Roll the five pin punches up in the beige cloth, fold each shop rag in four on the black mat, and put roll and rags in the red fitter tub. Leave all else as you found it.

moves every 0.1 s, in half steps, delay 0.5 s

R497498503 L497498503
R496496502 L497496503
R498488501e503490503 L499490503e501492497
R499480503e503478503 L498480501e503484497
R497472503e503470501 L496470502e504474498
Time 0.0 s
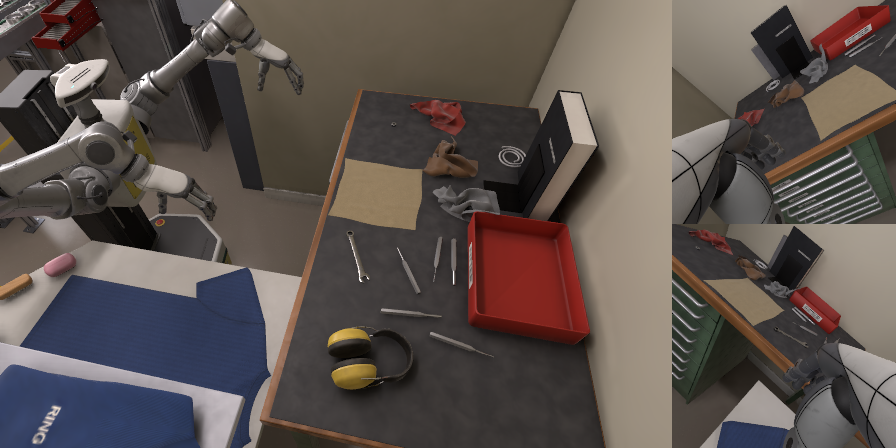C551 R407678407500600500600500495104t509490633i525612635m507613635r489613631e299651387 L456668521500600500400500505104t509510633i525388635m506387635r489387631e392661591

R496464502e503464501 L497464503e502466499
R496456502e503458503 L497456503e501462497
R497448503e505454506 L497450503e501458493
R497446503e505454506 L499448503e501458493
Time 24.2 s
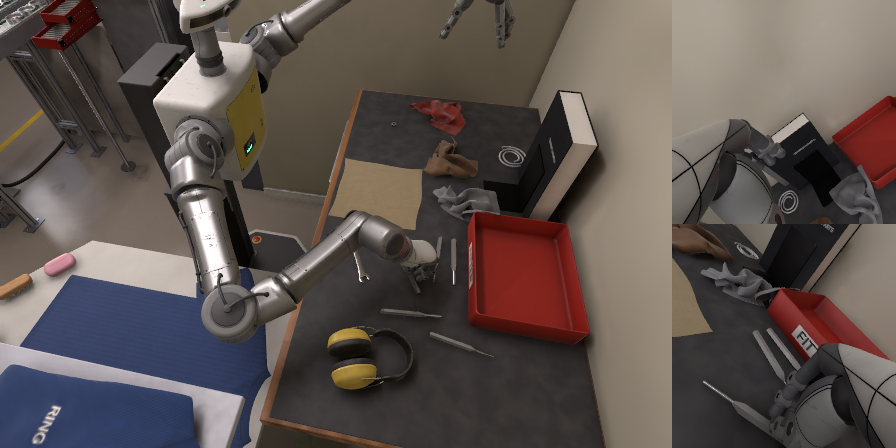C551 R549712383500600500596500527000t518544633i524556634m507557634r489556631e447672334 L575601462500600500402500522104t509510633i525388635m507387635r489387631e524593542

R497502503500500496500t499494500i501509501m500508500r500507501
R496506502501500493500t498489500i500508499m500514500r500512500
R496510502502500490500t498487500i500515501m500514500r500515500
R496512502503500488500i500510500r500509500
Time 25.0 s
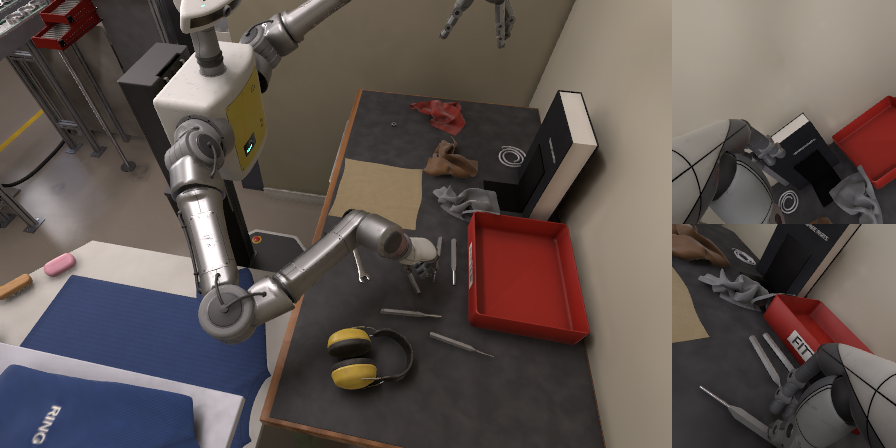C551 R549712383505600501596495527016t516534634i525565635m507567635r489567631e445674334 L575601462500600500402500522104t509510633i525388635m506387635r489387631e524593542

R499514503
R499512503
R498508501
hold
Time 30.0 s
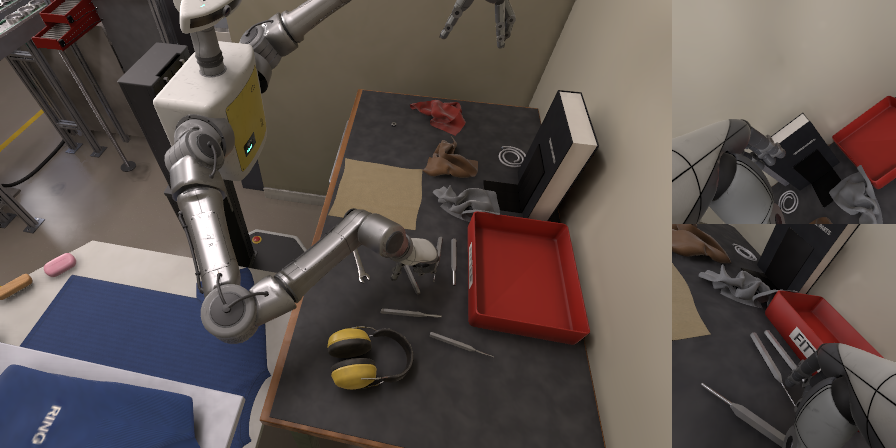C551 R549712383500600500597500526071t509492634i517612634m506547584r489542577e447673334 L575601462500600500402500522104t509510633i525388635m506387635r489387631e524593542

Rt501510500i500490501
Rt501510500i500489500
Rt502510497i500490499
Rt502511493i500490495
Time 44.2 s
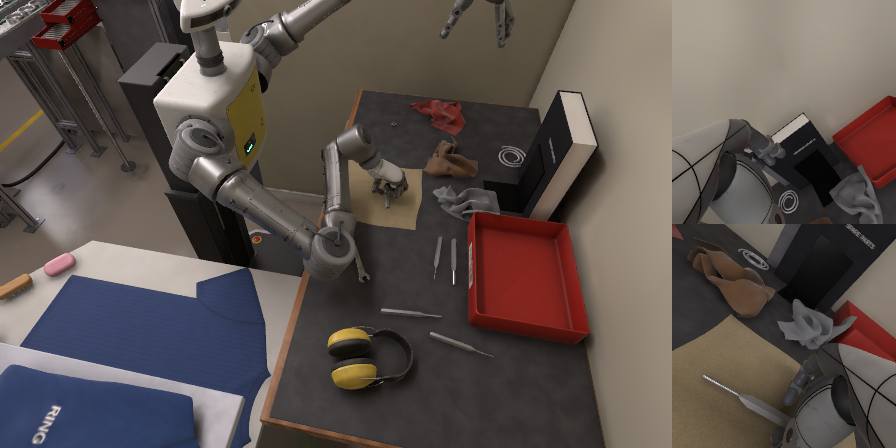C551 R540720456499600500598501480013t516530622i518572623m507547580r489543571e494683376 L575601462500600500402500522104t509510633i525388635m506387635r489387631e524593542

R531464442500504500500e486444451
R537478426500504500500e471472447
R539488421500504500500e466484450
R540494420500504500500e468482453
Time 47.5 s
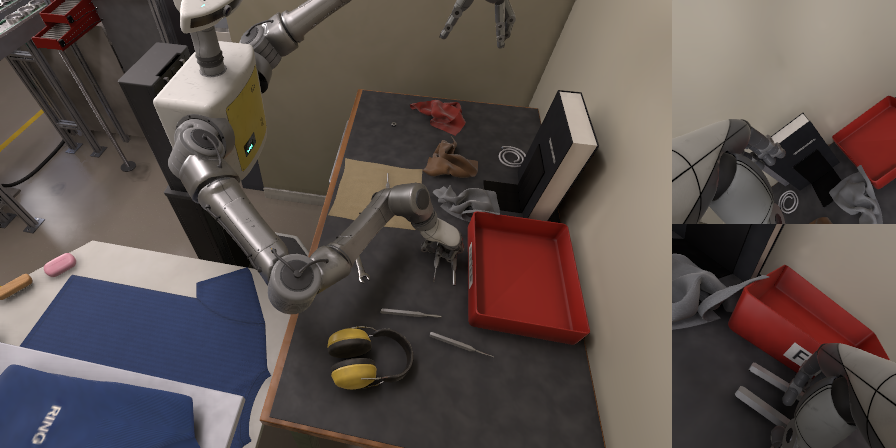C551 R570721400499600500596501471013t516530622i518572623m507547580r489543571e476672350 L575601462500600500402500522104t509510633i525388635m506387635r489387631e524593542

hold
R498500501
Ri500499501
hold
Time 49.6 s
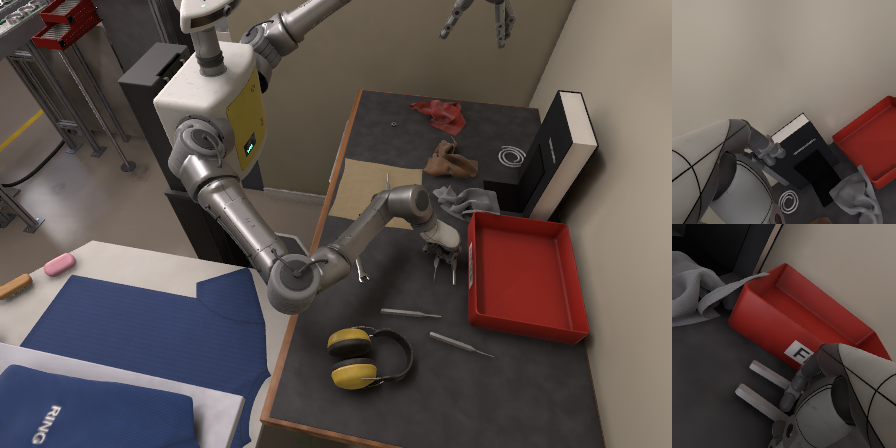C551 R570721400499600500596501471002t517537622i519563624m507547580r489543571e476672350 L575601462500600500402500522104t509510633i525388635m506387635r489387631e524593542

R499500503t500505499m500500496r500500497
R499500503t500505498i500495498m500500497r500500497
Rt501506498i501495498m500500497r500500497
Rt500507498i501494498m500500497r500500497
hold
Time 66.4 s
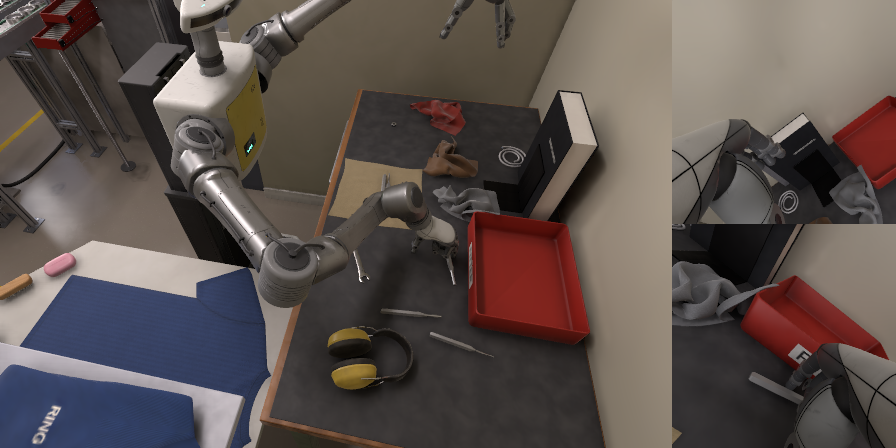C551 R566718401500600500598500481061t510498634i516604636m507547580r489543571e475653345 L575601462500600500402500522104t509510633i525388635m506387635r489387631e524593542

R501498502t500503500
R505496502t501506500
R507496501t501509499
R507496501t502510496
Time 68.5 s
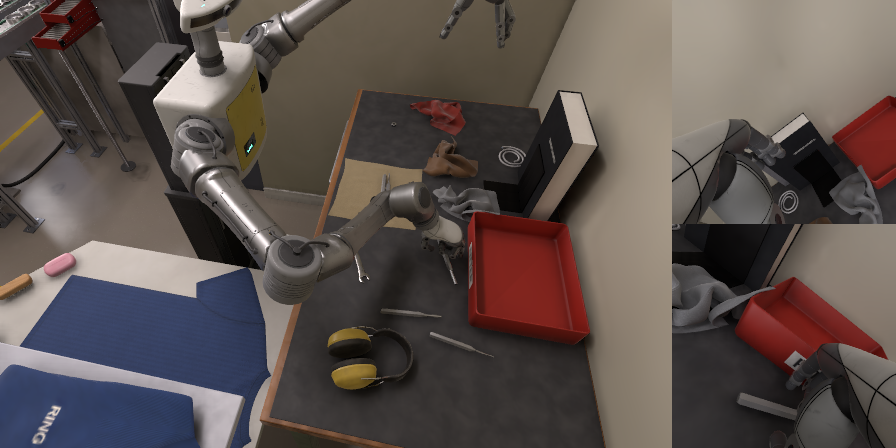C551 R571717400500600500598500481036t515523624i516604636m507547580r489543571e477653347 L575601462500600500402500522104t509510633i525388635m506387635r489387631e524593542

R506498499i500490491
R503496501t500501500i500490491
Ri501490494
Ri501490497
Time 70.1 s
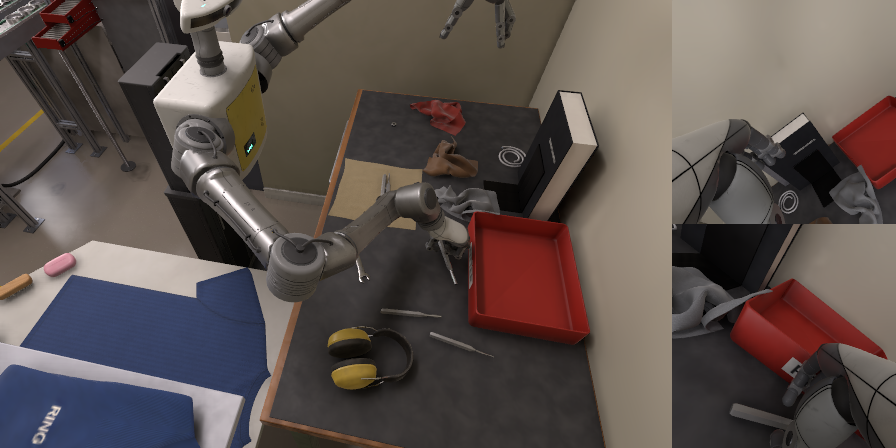C551 R574717399500600500599500484016t516527622i518572623m507547579r489543571e478652348 L575601462500600500402500522104t509510633i525388635m506387635r489387631e523593542

R501500497500480500500
R500500500500484500500
R498498501502490499500
hold
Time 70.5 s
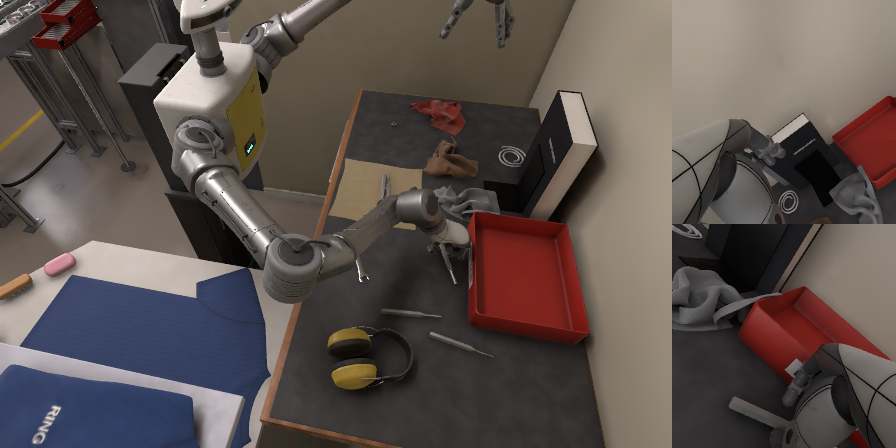C551 R574718399500600500600500499014t516529622i518572623m507547580r489543572e476652347 L575601462500600500402500522104t509510633i525388635m506387635r489387631e523593542

hold
R499504503
R499510503
R498514501
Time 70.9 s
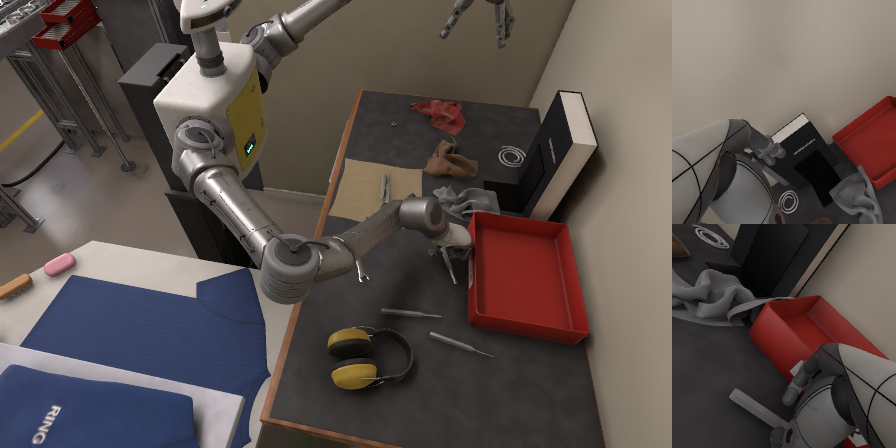C551 R575718398500600500599500512014t516529622i518572624m507547580r489543572e476651346 L575601462500600500402500522104t509510633i525388635m506387635r489387631e523593542

R496512502
R497506503
hold
hold
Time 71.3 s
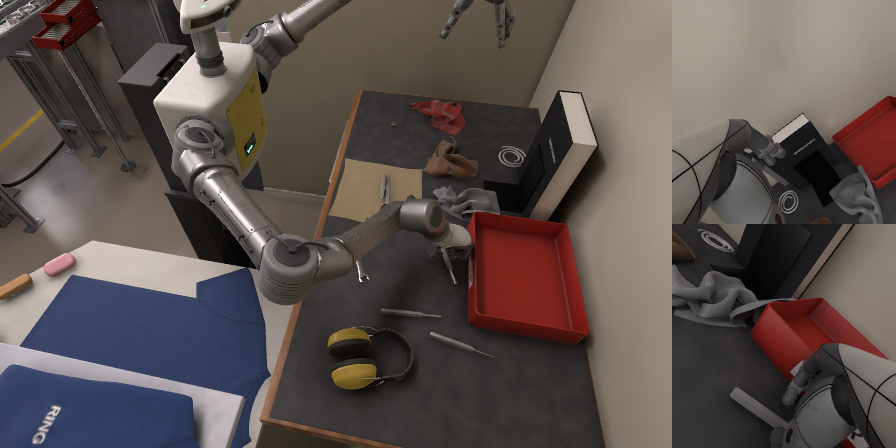C551 R575719398500600500599500513014t516529622i518572624m507547580r489543572e476651346 L575601462500600500402500522104t509510633i525388635m506387635r489387631e523593542

hold
hold
R498500501
hold
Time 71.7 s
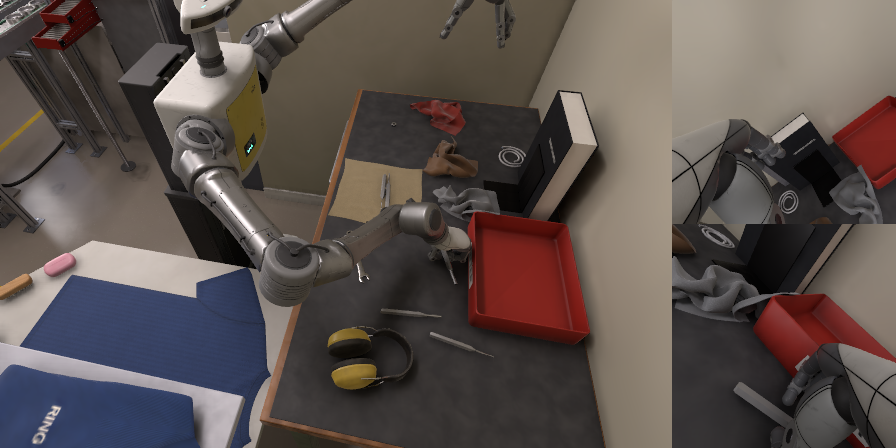C551 R575721398500600500599500513014t516529622i518572624m507547580r489543572e476653346 L575601462500600500402500522104t509510633i525388635m507387635r489387631e523593542

hold
R497500503
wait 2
R498498501
Ri499500500
Rt501503500i500497500
Rt501505500i500495500
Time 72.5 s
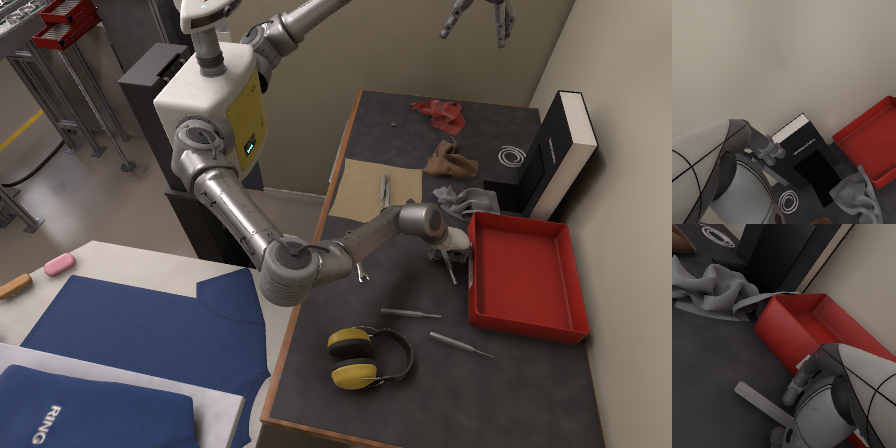C551 R575722398500600500599500513014t516529622i518572624m507547580r489543572e475653346 L575601462500600500402500522104t509510633i525388635m506387635r489387631e523593542

hold
Rt501505500i501495500
Rt501505500i501495500
Rt501505500
Rt501505500i500495500
Rt500499500i500495500
Rt500502499i500499499
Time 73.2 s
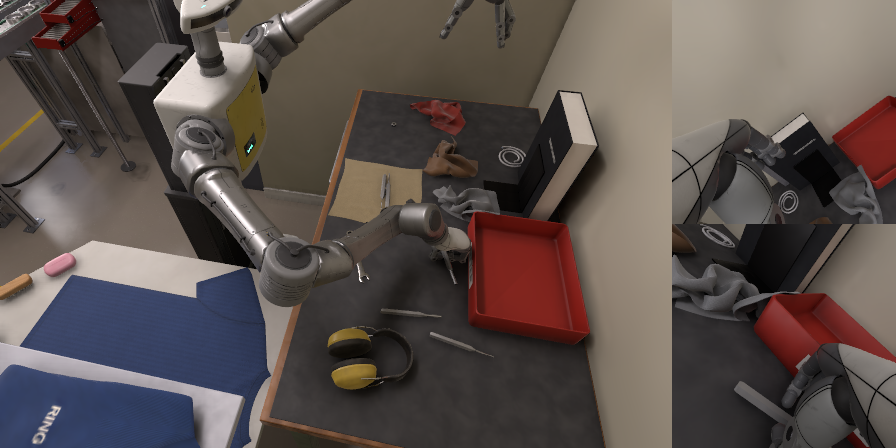C551 R575722398500600500599500513008t517534622i518568624m507547580r489543572e475653346 L575601462500600500402500522104t509510633i525388635m506387635r489387631e523593542

Rt501505498i501496498m500500498r500500498
R497502503m500500497r500500497
Rm500500496r500500497
Rt500505499m500500497r500500497
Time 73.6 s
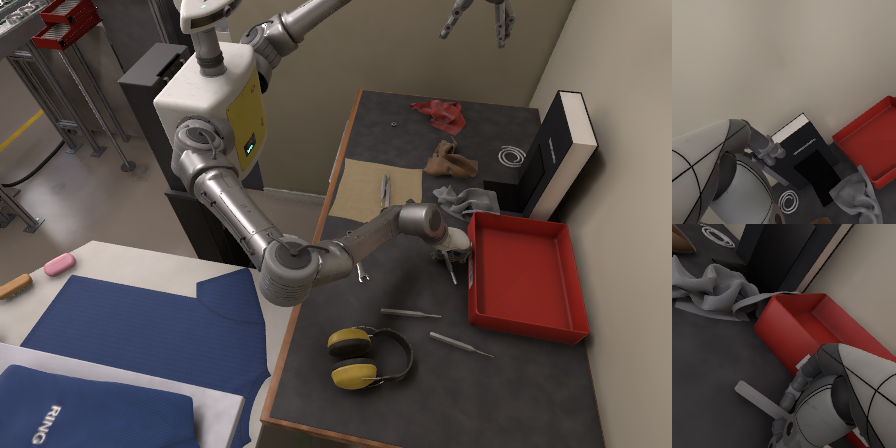C551 R575721398500600500599500513002t517537622i519563624m507547580r489543572e475653346 L575601462500600500402500522104t509510633i525388635m506387635r489387631e523593542

Rt500505499m500500497r500500497
R499502503t500505499m500500497
Rr500501498
hold
R499500503
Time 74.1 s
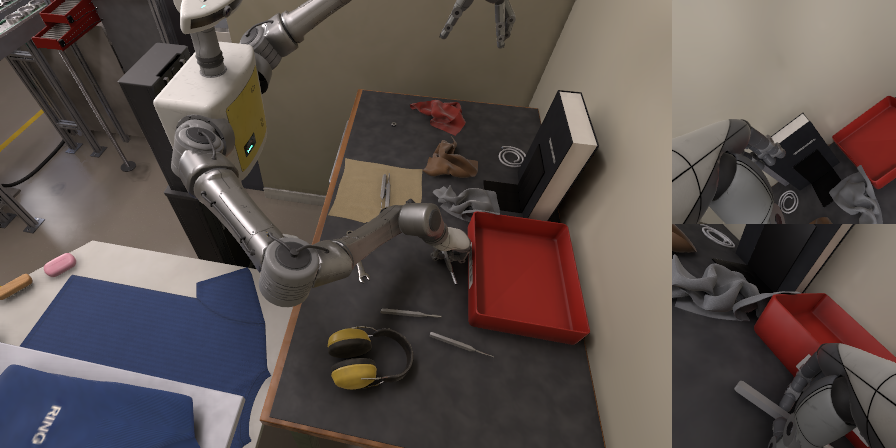C551 R574722398500600500599500513000t518539622i519563623m507547576r489543568e475653346 L575601462500600500402500522104t509510633i525388635m506387635r489387631e523593542

hold
hold
R499496503
R498494501
R498490501
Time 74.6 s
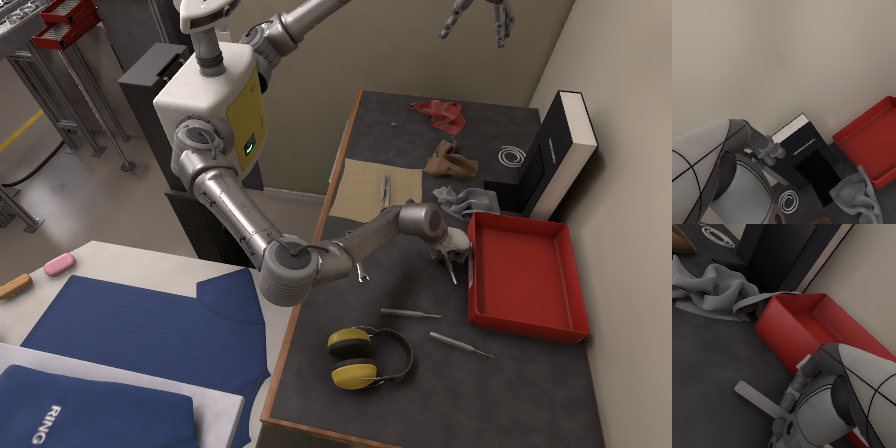C551 R575722398500600500599500513000t518539622i519563623m507547573r489544565e476653346 L575601462500600500402500522104t509510633i525388635m507387635r489387631e524593542

R499484503498498501500i500495498m500501499r500500499
R497482503t500505498
R497482503t500506498i501494498m500501498r500501498
R499482503t500507497i501493497m500500498r500501498
R498480501t500508497i501492497m500500497r500501498
R498480501t500508497r500501498
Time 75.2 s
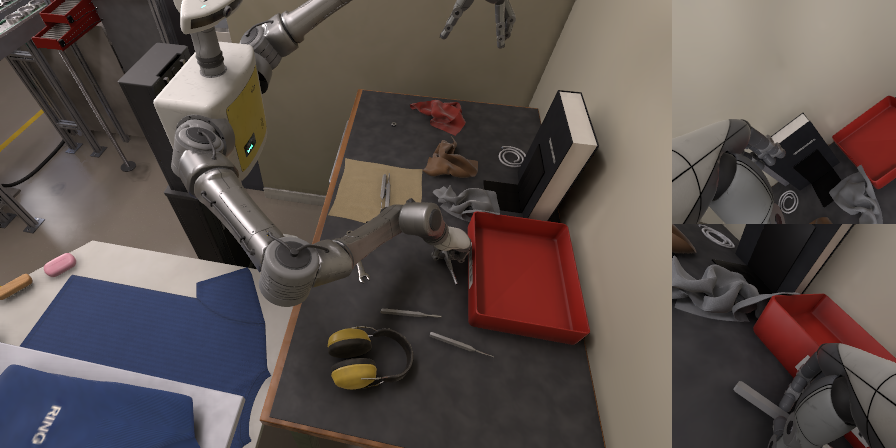C551 R575720398500600500599500514000t518540622i519562623m507547573r489544565e476652346 L575601462500600500402500522104t509510633i525388635m506387635r489387631e523593542

R499482503
R499486503t500508497m500501498r500501498
R499488503t500508497
Rt500508497
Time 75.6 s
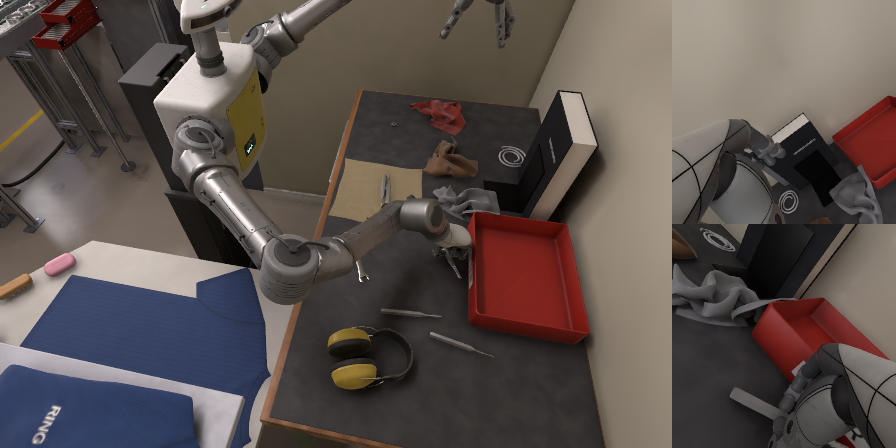C551 R575717398500600500599500514000t518540622i519562624m507548571r489545563e475650346 L575601462500600500402500522104t509510633i525388635m506387635r489387631e523593542

Rt500508497
Rt500508497
Rt500508497
R496496502t500508497
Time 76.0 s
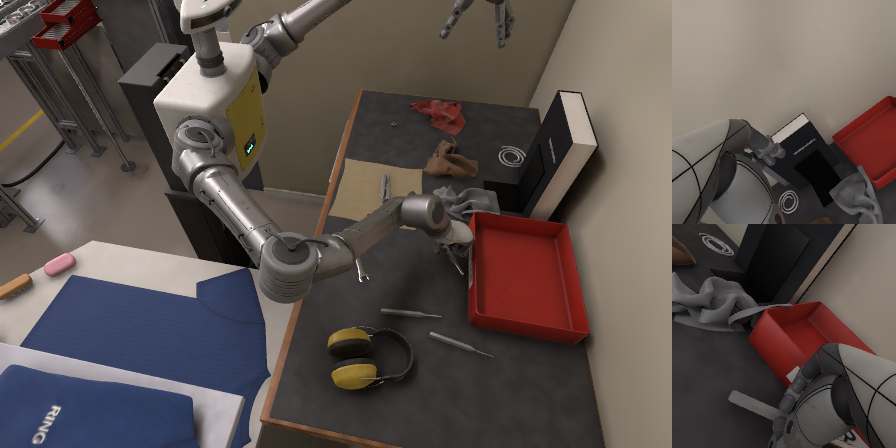C551 R575714398500600500599500514000t518540622i519561624m507548568r489547561e475649346 L575601462500600500402500522104t509510633i525388635m506387635r489387631e523593542

R494490505t500508497
R491484509t500508497
R487476515t500508497
R481472522t500508497
R478476534502504504500t500508497
R477484546505506506500t500508497
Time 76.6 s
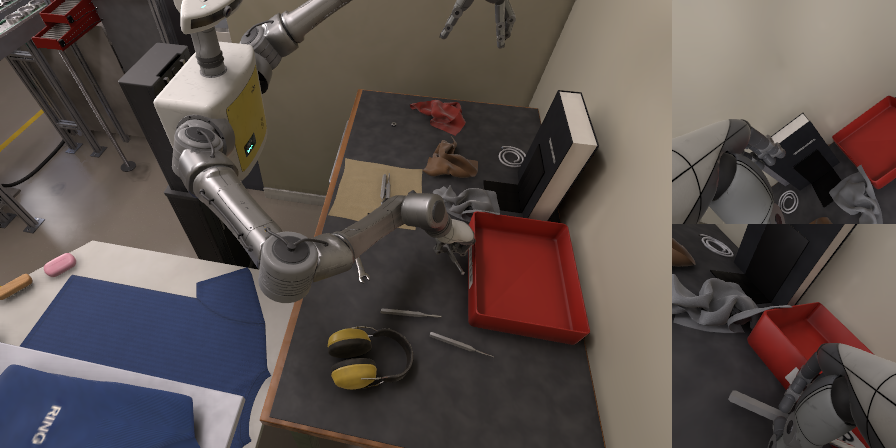C551 R574714398500600500599500514000t518540622i519561624m507549568r489547560e475648346 L575601462500600500402500522104t509510633i525388635m506387635r489387631e523593542

R476490553508508507500t500508497
R476494553508510507500t500508497e517496514
R476496553506508508500t500508497 Le502504495
R476498553506508508500t500508497
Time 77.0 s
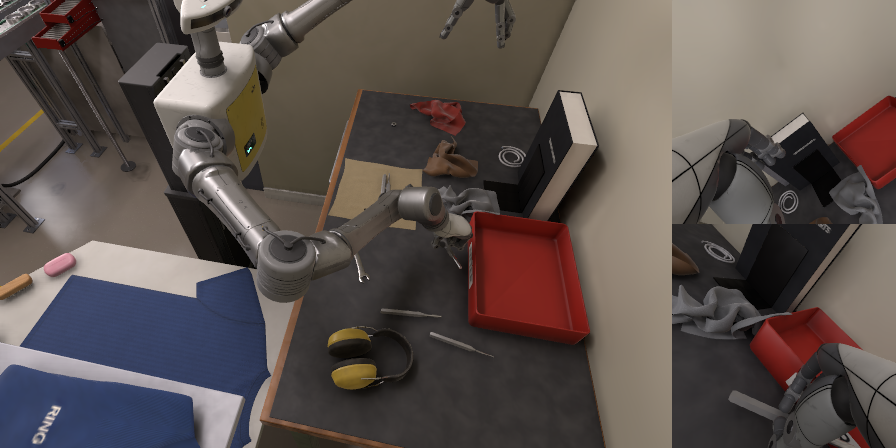C551 R572709401500600500599500513000t518540623i519561624m507549568r489547560e475646345 L575601462500600500402500522104t509510633i525388635m506387635r489387631e523593542

R478496552508508507500t500508497
R476500553509508509500t500508497
R478498552506508508500t500508497
R478498552506508508500t500508497
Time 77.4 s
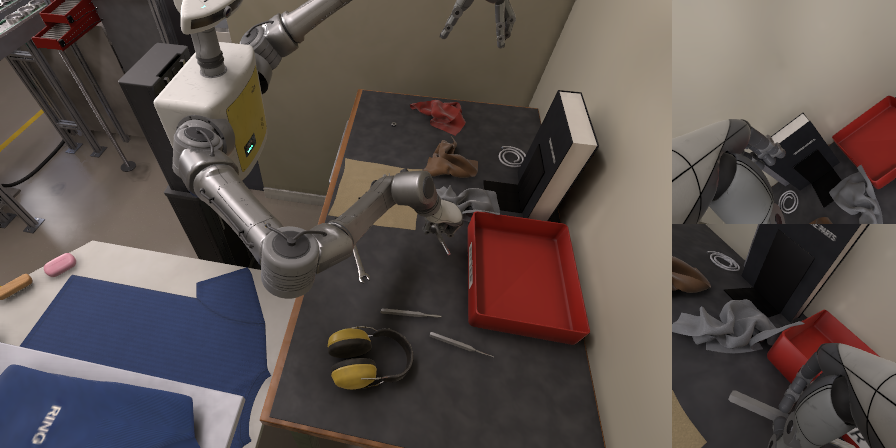C551 R566708412495600505600505507000t518540623i519561624m507549568r489547560e478645348 L575601462500600500402500522104t509510633i525388635m506387635r489387631e523594541

R476498553508508507500t500508497
R476498553508510507500t500508497
R475498551506510508500t500508497
R476498553506508508500t500508497
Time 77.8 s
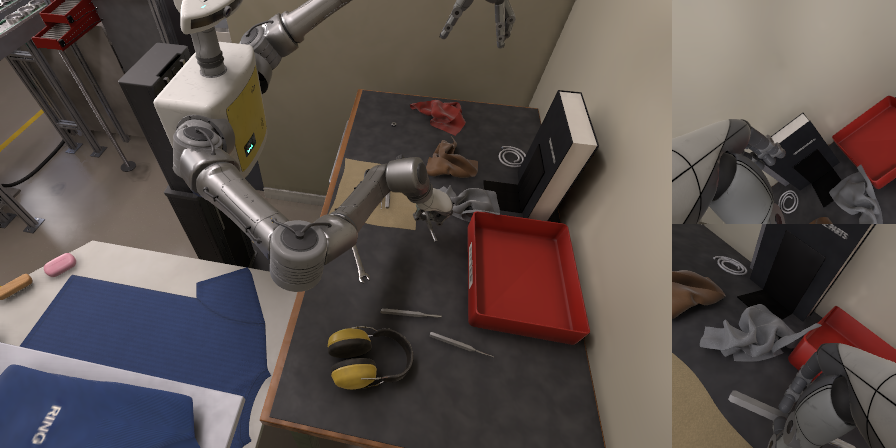C551 R562708423489599512599511501000t518540623i519561624m507549568r489547560e482646351 L575601462500600500402500522104t509510633i525388635m506387635r489387631e523593542

R478498552508508507500t500508497
R476498553508508507500t500508497
R475500551506508508500t500508497
R477500550506508508500t500508497
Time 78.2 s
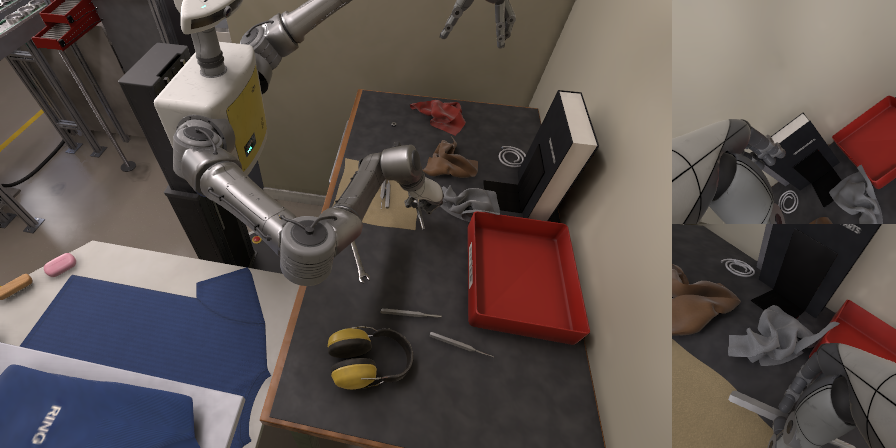C551 R556708435484597518598517495000t518540623i519562624m507549568r489547560e486647355 L575601462500600500402500522104t509510633i525388635m506387635r489387631e523593542

R478500552509510509500t500508497
R477504550509510511500t500508497
R478518543508508507500t500508497
R483530534t500508497e514522522
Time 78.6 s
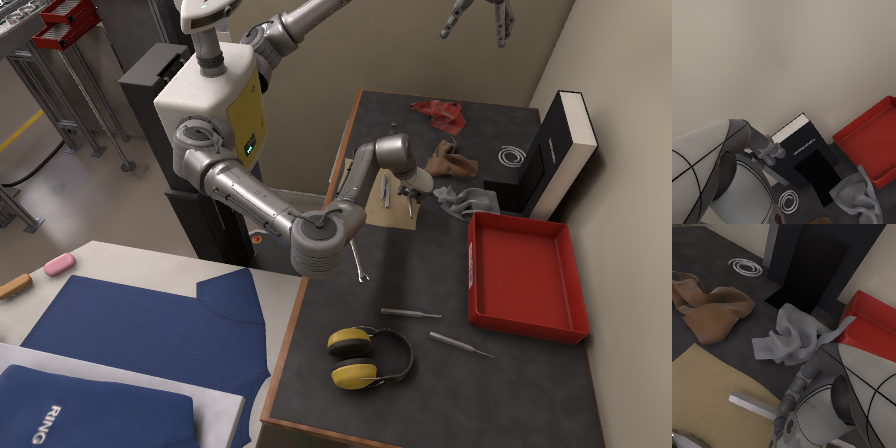C551 R551708446480595524597523490000t518540623i519562624m507549568r489547560e491649360 L575601462500600500402500522104t509510633i525388635m506387635r489387631e523593542

R489536518t499508497
R494534507t499508497
R498528501t499508497
R499520498t499508497
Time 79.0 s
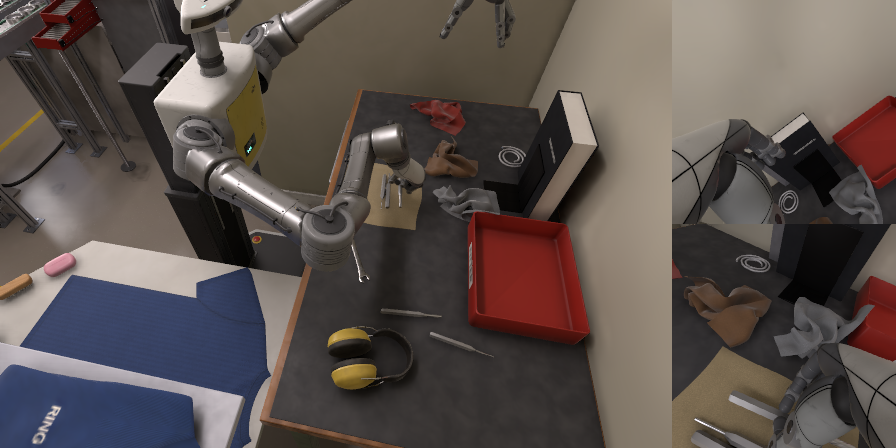C551 R547709457475592531594531485000t518540623i519562624m507549568r489547560e495653365 L575601462500600500402500522104t509510633i525388635m507387635r489387631e523593542

R497510499t499508497
Rt499508496
Rt499508496
Rt499508497
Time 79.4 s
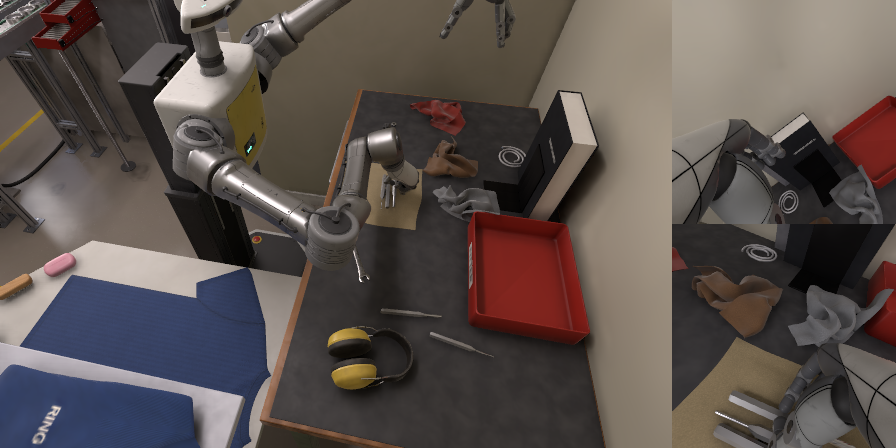C551 R545717461475591532594531484000t518540623i519562624m507549568r489547560e495657367 L575601462500600500402500522104t509510633i525388635m507387635r489387631e523593542

Rt499508497
Rt499508497
Rt499508497
R497498499t499508497
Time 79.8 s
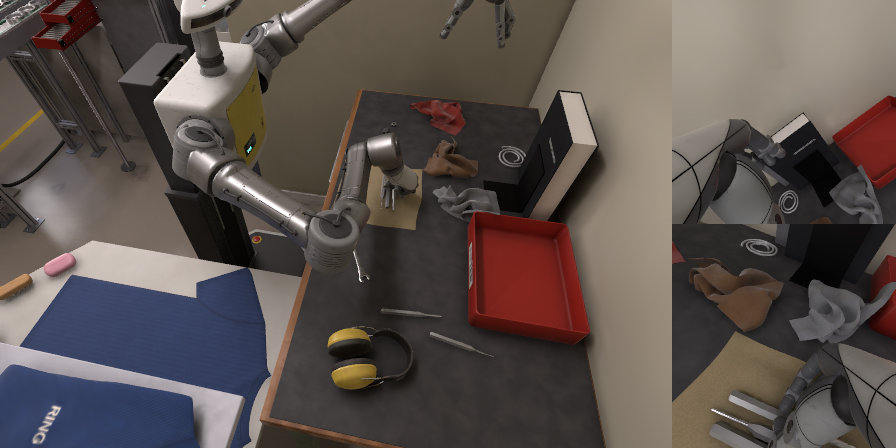C551 R545719461475591532594531484000t518540623i519562624m507549568r489547560e495658367 L575601462500600500402500522104t509510633i525388635m506387635r489387631e523593542

Rt499508497
Rt499508497
Rt499508497
Rt499508497
Rt500504498i501496498
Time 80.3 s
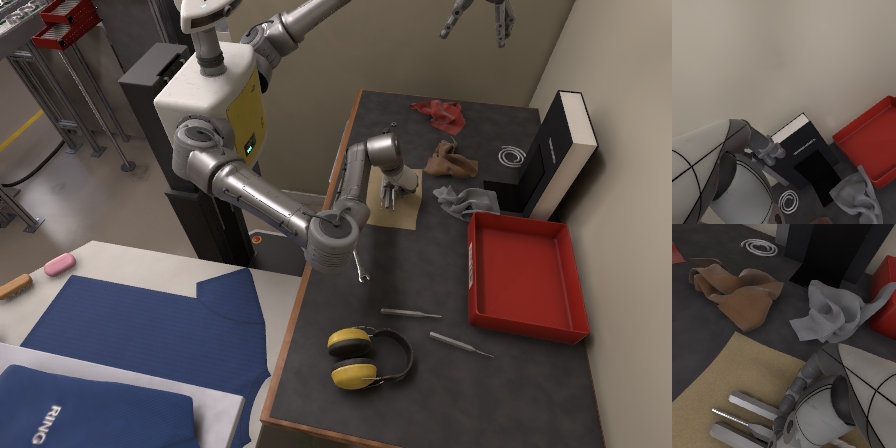C551 R545719461475591532594531484000t518540623i519562624m507549568r489547560e495658367 L575601462500600500402500522104t509510633i525388635m506387635r489387631e523593542

Rt500500499i500499500
Rt500499500i500501500
Rt500499500
R498498501t500499500i500502500
Rt500497500i500503500m500499504r500499503
Rt499494500i499506500m500498507r500499506
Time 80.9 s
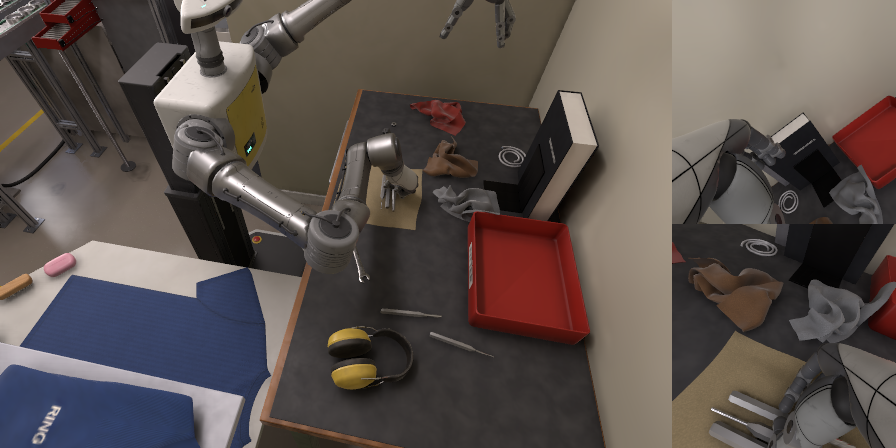C551 R545719460475591532594531484000t518540623i519562624m507549568r489547560e495658367 L575601462500600500402500522104t509510633i525388635m506387635r489387631e523593542

Rt499494500i499506500m500498508r500499506
Rm500499508r500499506
Rr500498505
Rr500498504
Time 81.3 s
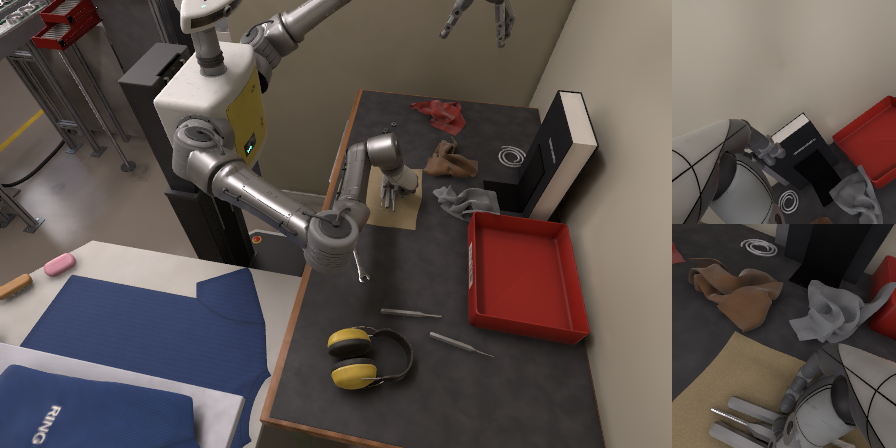C551 R545719460475591532594531484002t518538623i519564624m507549568r489546561e495658367 L575601462500600500402500522104t509510633i525388635m506387635r489387631e523593542

Rm500501502
Rr500500501
hold
hold
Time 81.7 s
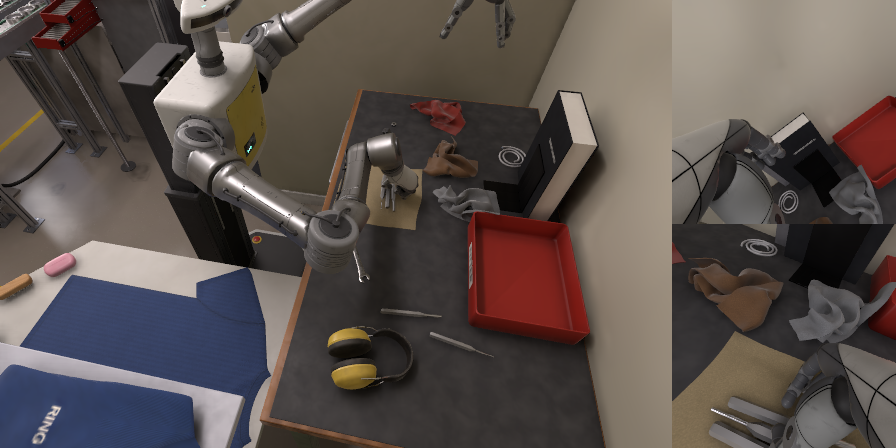C551 R545719460475591532594531484009t517532623i518570624m507546578r489545569e495658367 L575601462500600500402500522104t509510633i525388635m506387635r489387631e523593542

R498486501
R498472501
R498456496
R498448492
R498452481499494498500
R498466466498484496500t500499500i500501500
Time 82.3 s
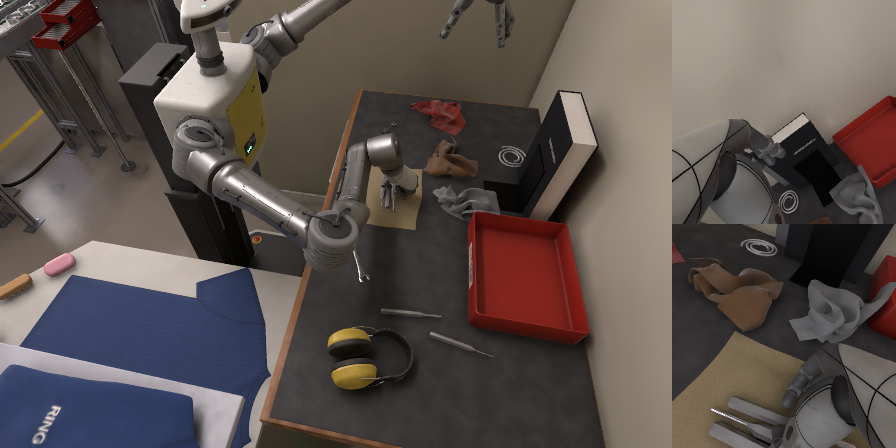C551 R545719460475591532594531484010t517532623i518570624m507547580r489544571e495658367 L575601462500600500402500522104t509510633i525388635m506387635r489387631e523593542

R498478452499476494500t500498500i500502500
R499486445498470492500e462484456
R499492439498470490500e460482455
R499492435498470490500t500499500
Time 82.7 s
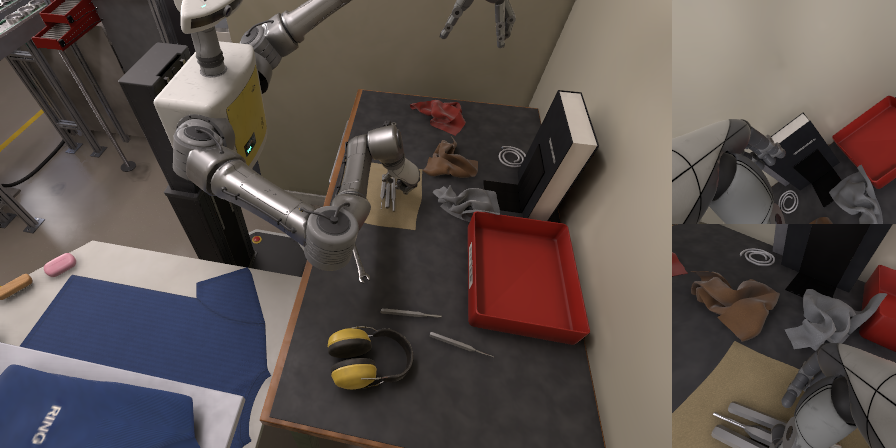C551 R545710459475591532594531484010t517532623i518570624m507547580r489544571e494652365 L575601462500600500402500522104t509510633i525388635m506387635r489387631e523593542

R499492435500468491500
R497492435500468491500
R499492435498470490500
R499492435498470490500
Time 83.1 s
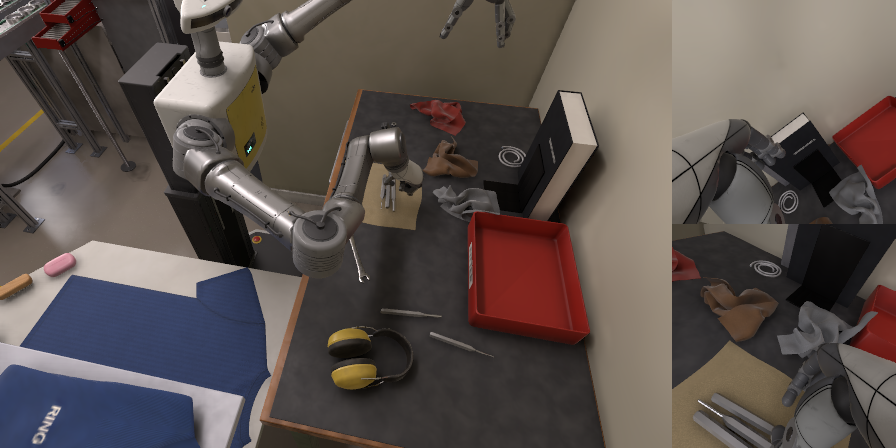C551 R545706448475593526597525502013t516530623i518572624m507547580r489544571e486648355 L575601462500600500402500522104t509510633i525388635m506387635r489387631e523594541

R497492435498468492500
R497492435498468492500
R499492435498470490500
R499492435498470490500
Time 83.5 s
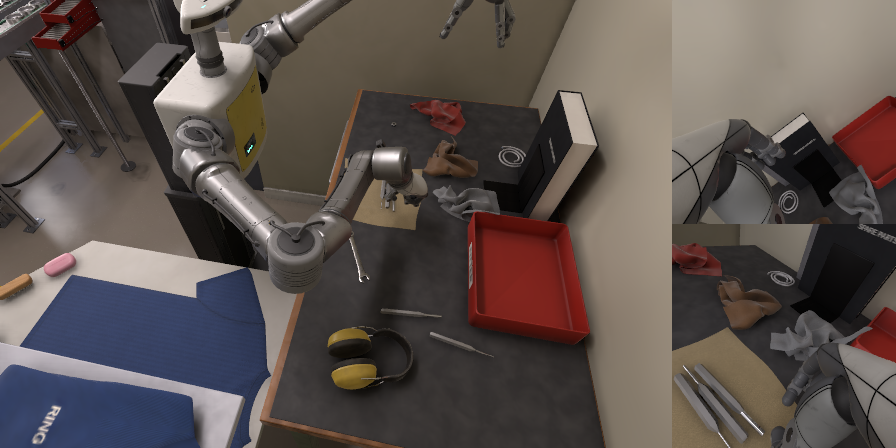C551 R545705433476595520595518525014t516530623i518572624m507547580r489544571e476645346 L575601462500600500402500522104t509510633i525388635m506387635r489387631e523593542

R499490435498468490500
R498490437498468492500e477490488
R497492435497468493500
R497490435496468491500
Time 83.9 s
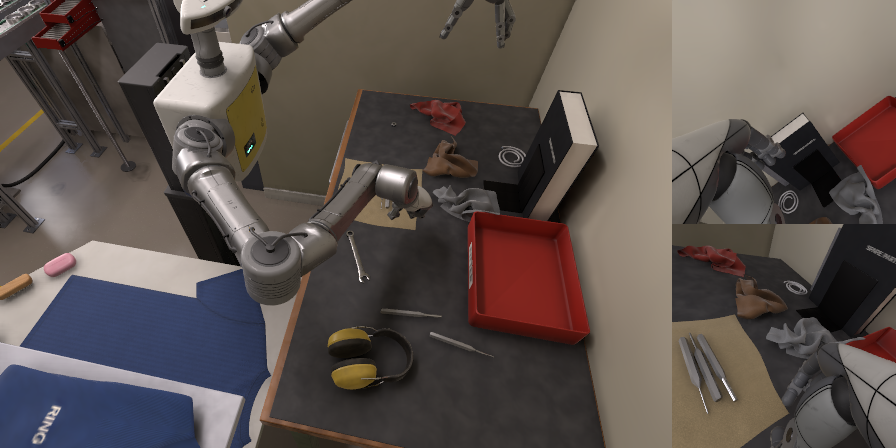C551 R545703419480597513588512547014t516530623i518572624m507547580r489544571e466642340 L575601462500600500402500522104t509510633i525388635m506387635r489387631e523593542

R497492435498468490500
R497492435498470490500
R497492435498470492500
R498490437497468493500
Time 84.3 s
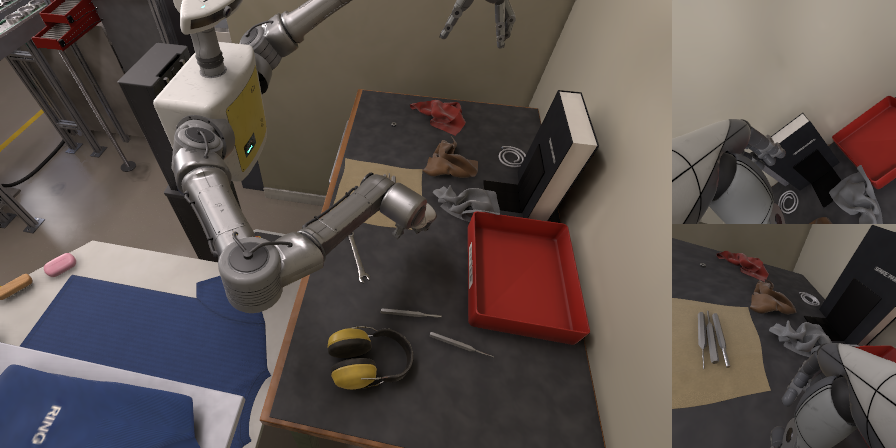C551 R545702404484598508575507566014t516530623i518572624m507547580r489544571e460640337 L575601462500600500402500522104t509510633i525388635m507387635r489387631e523593542

R498492437497468493500
R499494439498468490500e505506502
R497498446498470490500
R495504452497472493500
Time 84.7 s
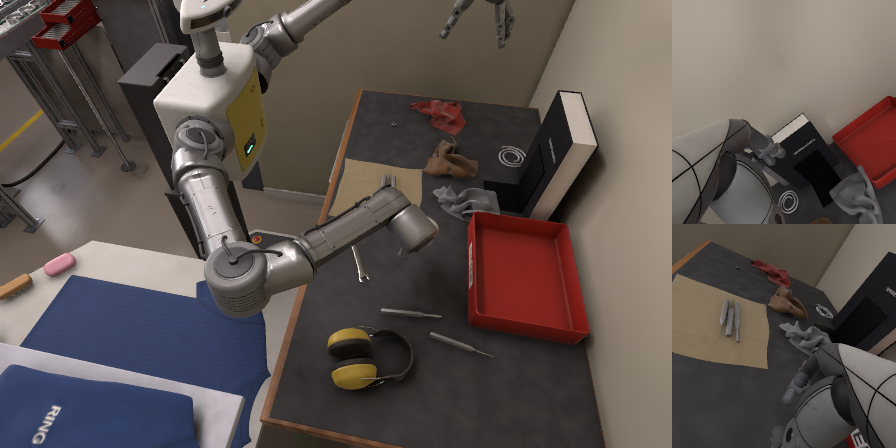C551 R545701389491599504558503581014t516530623i518572624m507547580r489544571e455642334 L575601462500600500402500522104t509510633i525388635m506387635r489387631e523593542

R493522446497474497500
R490538441498478501500
R491546447498482501500
R491540460498484501500
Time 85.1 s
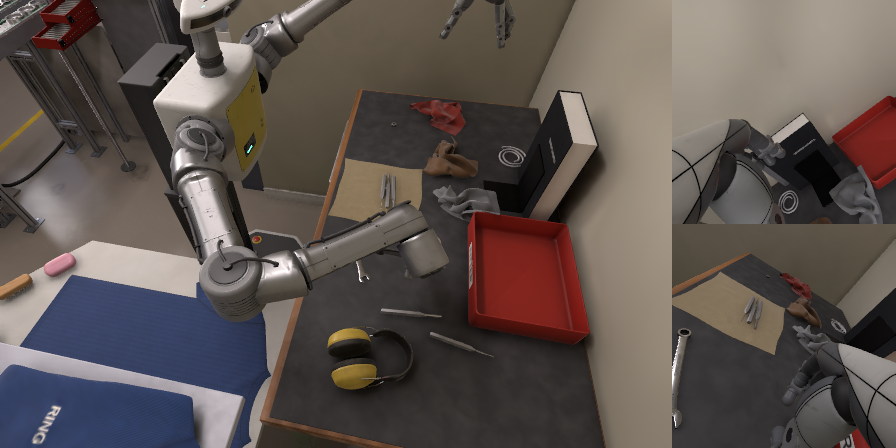C551 R545699373498600501535500594014t516530623i518572624m507547580r489544571e455643334 L575601462500600500402500522104t509510633i525388635m506387635r489387631e524593542

R492532473498488501500
R494520483498492501500
R495510494
R496502500500498500500
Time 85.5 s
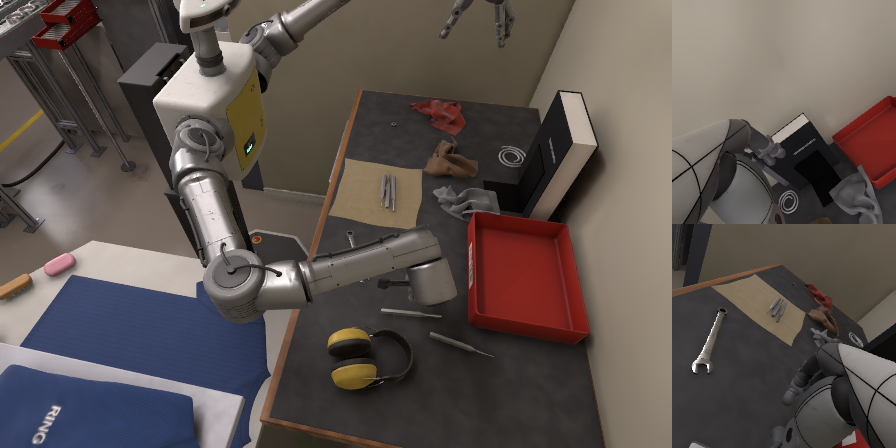C551 R544706362500600500520500598014t516530623i518572624m507547580r489544571e457648335 L575601462500600500402500522104t509510633i525388635m506387635r489387631e524593542

hold
hold
hold
hold
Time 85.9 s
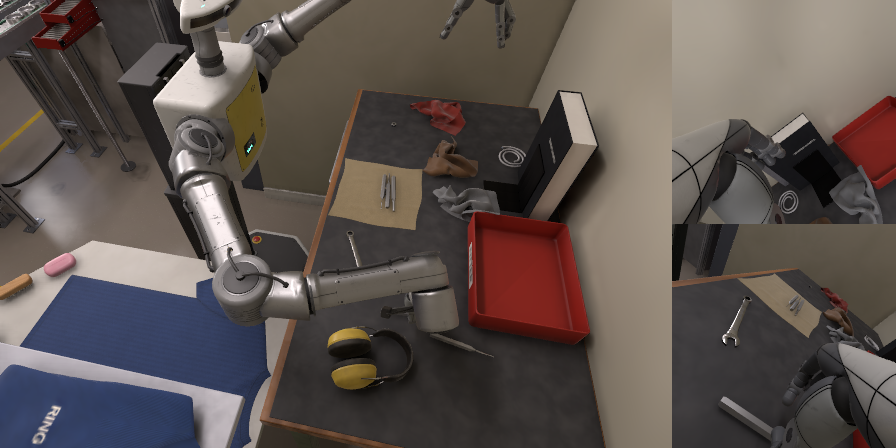C551 R543712356500600500511500599014t516530623i518572624m507547580r489544571e458651335 L575601462500600500402500522104t509510633i525388635m507387635r489387631e524593542

hold
R500496504
hold
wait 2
R495502502
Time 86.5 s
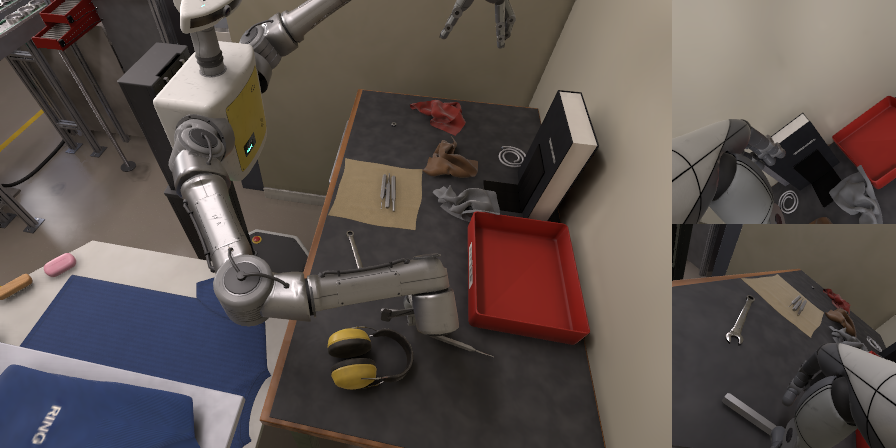C551 R543712356500600500511500599014t516530623i518572624m507547580r489544571e458651335 L575601462500600500402500522104t509510633i525388635m506387635r489387631e524593542

R495510502
R495518502e503504503
R493522503
R493522503
R493524503
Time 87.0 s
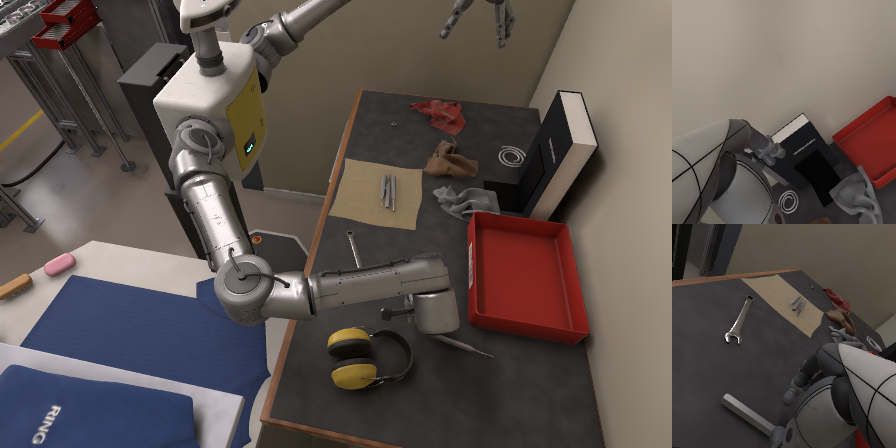C551 R543713356500600500511500599014t516530623i518572624m507547580r489544571e458651335 L575601462500600500402500522104t509510633i525388635m506387635r489387631e524593542

R493518503
R495512502
R496506502
hold
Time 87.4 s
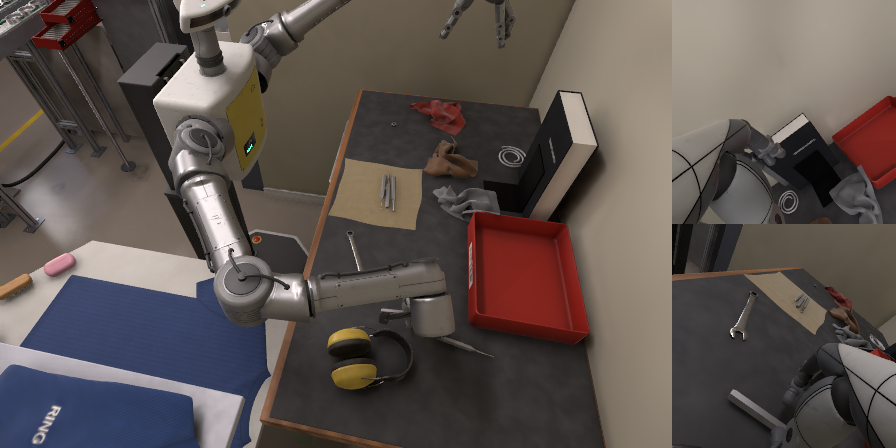C551 R542718356499600500511500599014t516530623i518572624m507547580r489544571e457652335 L575601462500600500402500522104t509510633i525388635m506387635r489387631e524593542

hold
hold
hold
hold
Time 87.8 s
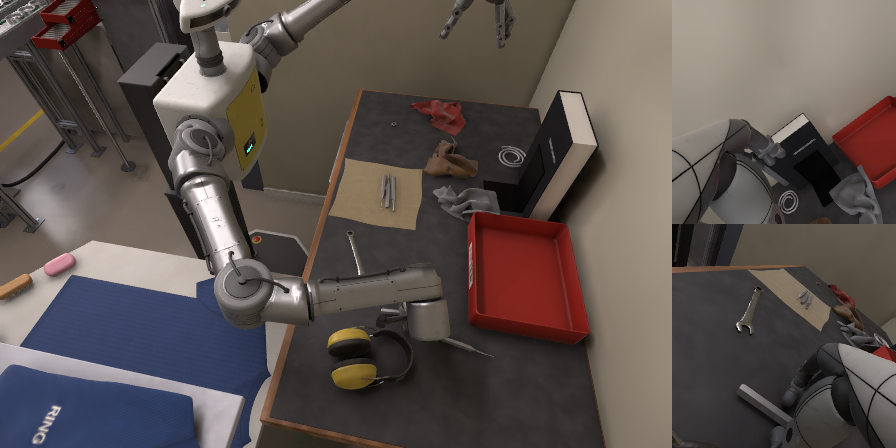C551 R541721356500600500511500599014t516530623i518572624m507547580r489544571e457654335 L575601462500600500402500522104t509510633i525388635m506387635r489387631e524593542

hold
R497498503
hold
R499498503
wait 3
Rt501504500i501496500
Rt501506500i501494500
hold
Rt501506500i500494500
Rt501506500i500494500
Rt501506500i500494500
